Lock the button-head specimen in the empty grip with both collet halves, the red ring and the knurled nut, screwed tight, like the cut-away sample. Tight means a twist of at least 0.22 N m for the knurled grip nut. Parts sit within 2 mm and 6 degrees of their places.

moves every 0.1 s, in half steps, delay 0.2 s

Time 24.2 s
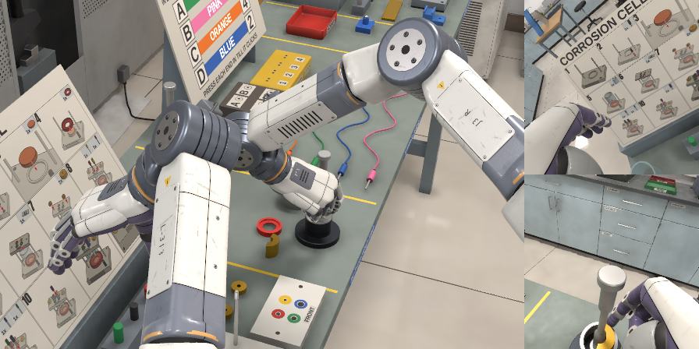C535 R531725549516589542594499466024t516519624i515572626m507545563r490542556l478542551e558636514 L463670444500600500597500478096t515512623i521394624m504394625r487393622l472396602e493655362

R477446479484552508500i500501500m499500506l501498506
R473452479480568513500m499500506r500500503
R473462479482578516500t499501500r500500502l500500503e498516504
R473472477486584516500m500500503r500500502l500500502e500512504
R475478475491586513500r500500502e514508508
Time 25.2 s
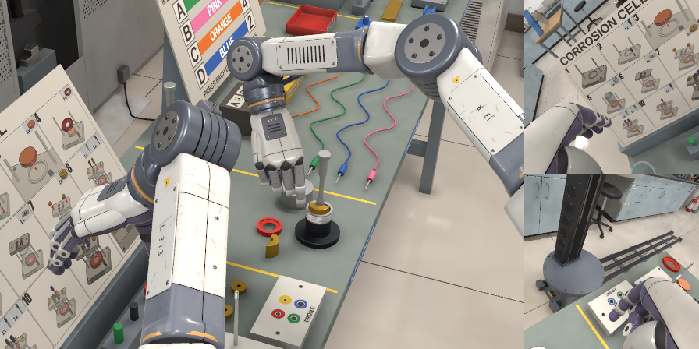C535 R518709534521598498491500400029t515516624i515577626m506544574r490540566l478539559e568637518 L463670444500600500597500478096t515512623i521394624m504394625r487393622l472396602e493655362

R485510469501590502500e610510528
R485514469500590500500e615524525
R486516471500590500500e616536519
R487518472498590501500
R490518476497588499500
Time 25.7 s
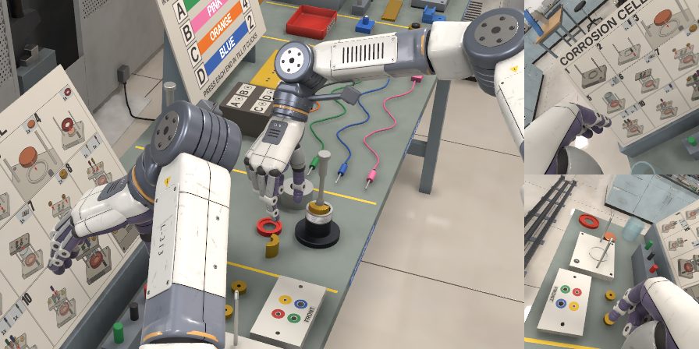C535 R515712527515598485428500430029t515516624i515577626m506544574r490540566l479539560e594640525 L463670444500600500597500478096t515512623i521394624m504394625r487393622l472396602e493655362

R492516479496580500500
R489514483494572502500e584636494
R488516489494572502500e566646485
R494518499493582500500e556614476
R497518502491590501500
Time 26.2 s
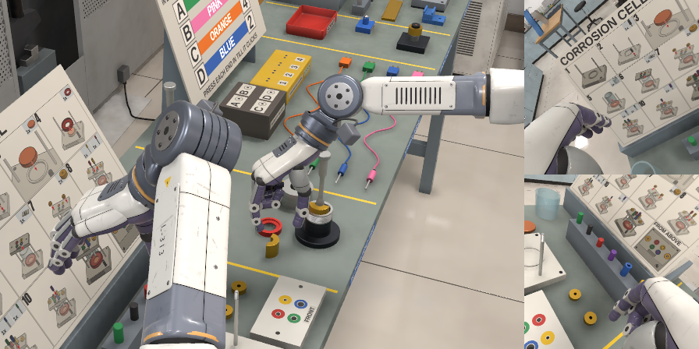C535 R512716522500597474400500499029t515516624i515577626m506544574r490540566l479539560e615665524 L463670444500600500597500478096t515512623i521394624m504394625r487393622l472396602e493655362

R499518506489592505500
R497518511490592506500
R501520516488592507500
R502522522488592510500
R503522527490590514500
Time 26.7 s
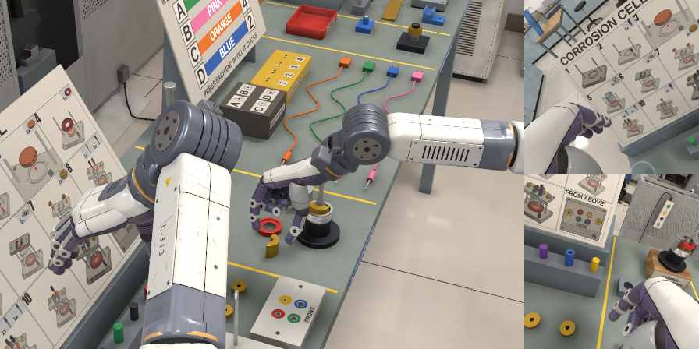C535 R511721524477594474424500565029t515516624i515577626m506544574r490540566l479539560e624679519 L463670444500600500597500478096t515512623i521394624m504394625r487393622l472396602e493655362

R505522530493588516500
R507522533495588518500
R505522535496586519500
R505524537499582517500
R505528535501572516500e451564474
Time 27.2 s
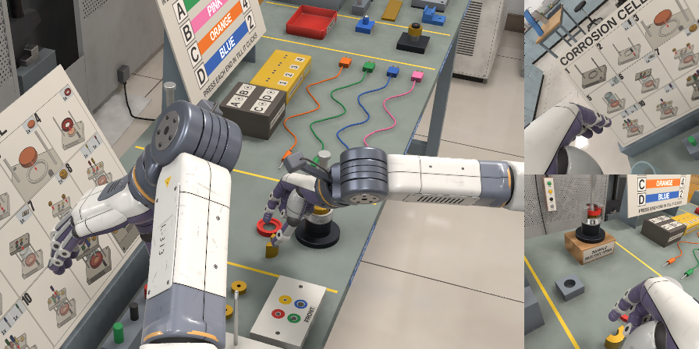C535 R511725533450587496491500600029t515516624i515577626m506544574r490540566l479539560e620694514 L463670444500600500597500478096t515512623i521394624m504394625r487393622l472396602e493655362

R504532526502552511500e463548479
R502530515502532506500
R502520506
hold
hold
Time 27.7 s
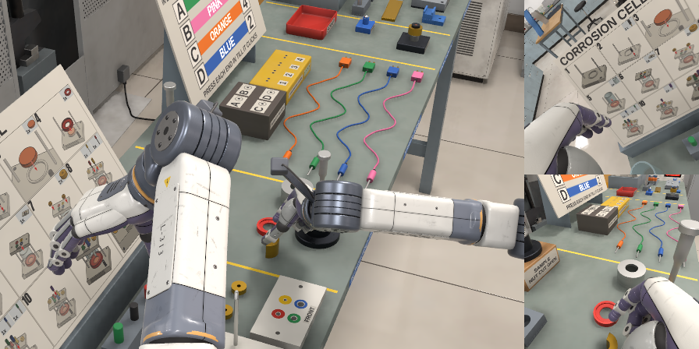C535 R511732539445582518531500595029t515516624i515577626m506544574r490540566l479539560e612706509 L463670444500600500597500478096t515512623i521394624m504394625r487393622l472396602e493655362

hold
R501514502500502500500
R499528503
R500532500
R500526500
R500514500
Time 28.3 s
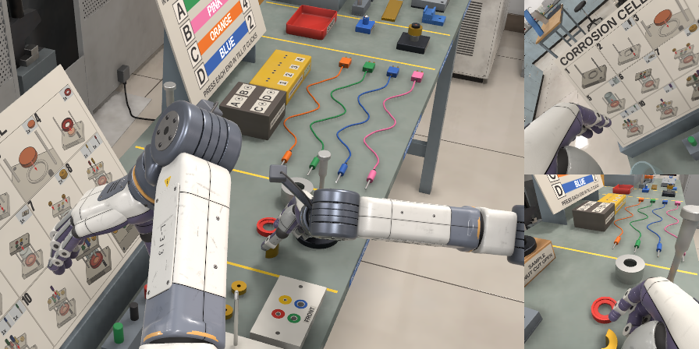C535 R512736539445582518532500595029t515516624i515577626m506544574r490540566l479539560e612708508 L463670444500600500597500478096t515512623i521394624m504394625r487393622l472396602e493655362

R500506500
hold
hold
Rt500505500i500494500
hold
Ri500494500
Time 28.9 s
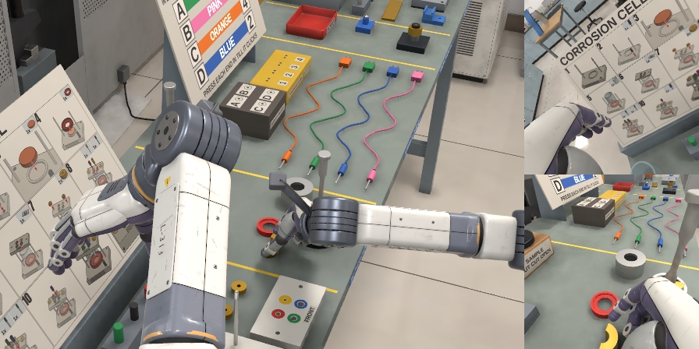C535 R512738539445582518532500595026t515518624i515575626m506544574r490540566l479539560e613708507 L463670444500600500597500478096t515512623i521394624m504394625r487393622l472396602e493655362

Rt500504500i500494500
Rt500504500i500494500
Rt500504500i500494500
Rt500502500i500496499
Rt501508498i501491497m500500498r500500498l500500498
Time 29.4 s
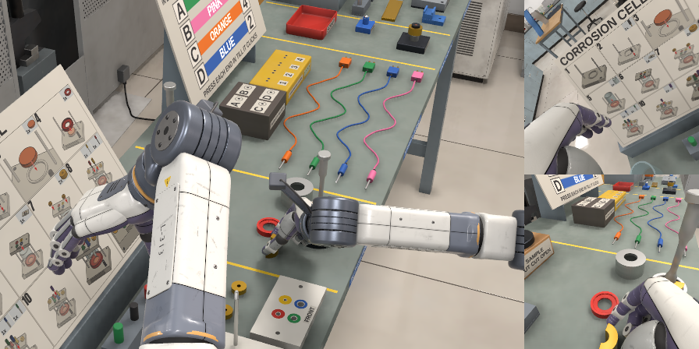C535 R512738539445582518532500595019t515522625i515569626m506544574r490540566l479539560e613708507 L463670444500600500597500478096t515512623i521394624m504394625r487393622l472396602e493655362

Rt501513497i502486496m500500497r500500497
Rt501515496i502486496m500500497l501500497
R500496500i502486496m500500497r500500497
R500488500t501515497m500500497r500500497l501501498
R500476500m500500497l500500498
R500466500m500500497r500500497l500500498e497484514
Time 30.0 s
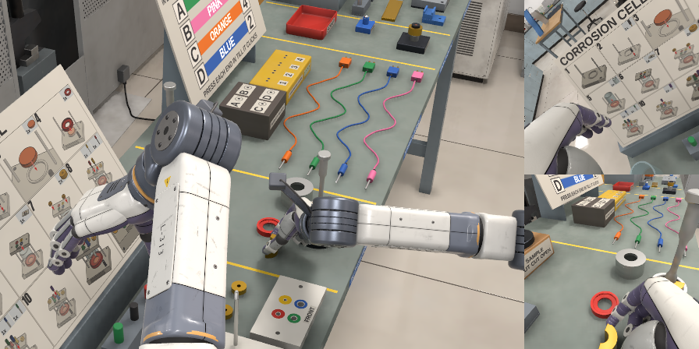C535 R512738539446582518532500595017t515523624i515567625m506544570r490540562l479540557e612708507 L463670444500600500597500478096t515512623i521394624m504394625r487393622l472396602e493655362

R500470500
R500482500m500500497r500501497l500501498
hold
Rm500500497r500501498l500501498
hold
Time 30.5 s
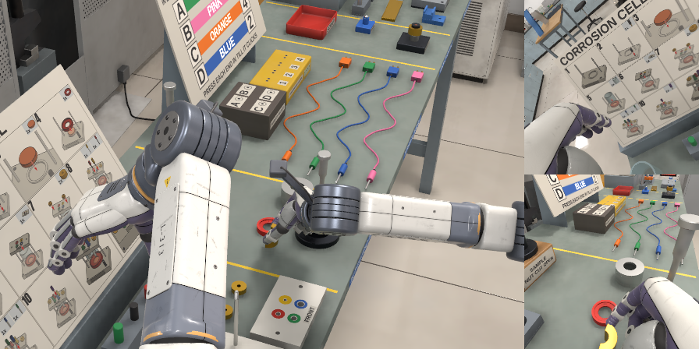C535 R512732539445582518532500595017t515523624i515567625m506544566r490541559l479540553e612706509 L463670444500600500597500478096t515512623i521394624m504394625r487393622l472396602e493655362

R504496500500498500500
R524484492500492500500t502514497m500501499r500501499l500501499
R547470485500482500500
R569456482499472498500e594478484
R584448487499466498500r499501499e610488461
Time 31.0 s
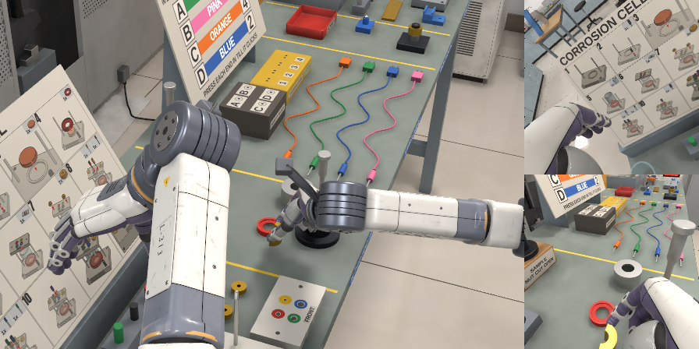C535 R518728537444582514524500597018t515523624i515567625m506545563r490542557l478542551e619703510 L463670444500600500597500478096t515512623i521394624m504394625r487393622l472396602e493655362

R594448507499462498500
R593452531500458500500
R578464560500452500500
R556476578500442500500
R527486577500434500500
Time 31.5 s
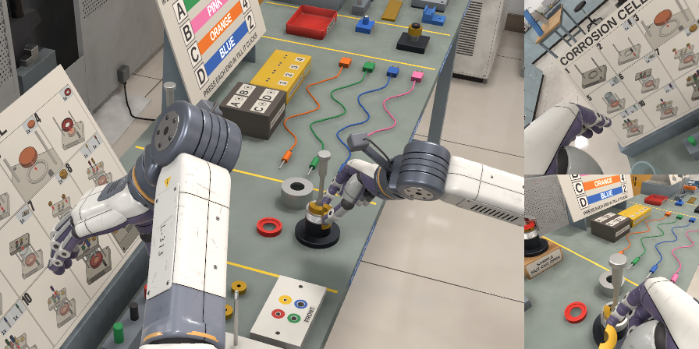C535 R539717543444583491486501599018t515523624i515567625m506545563r489542556l478542551e646698498 L463670444500600500597500478096t515512623i521394624m504394625r487393622l472396602e493655362

R505492568502430499500
R489496557502428499500
R479500549499424498500
R472504541500422500500
R465504531500422500500
